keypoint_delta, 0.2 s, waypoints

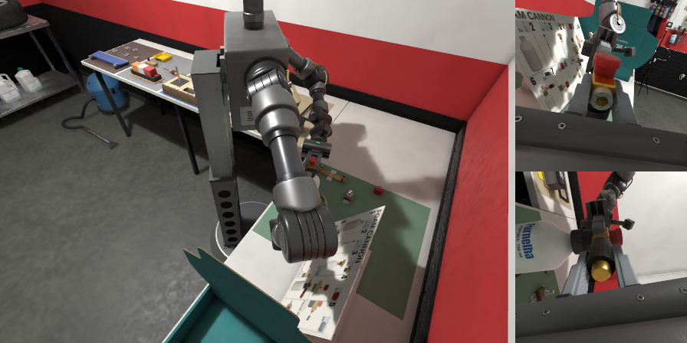R 174 685 599, 31 -3 95, -10 -100 0, 31. L 198 685 670, -32 1 -95, -95 0 32, 26. Base. Camera 907, -1 73 68, 100 1 0

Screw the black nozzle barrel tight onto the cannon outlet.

R500499501476493507524513492 L499499500525500492477500508 B500500500
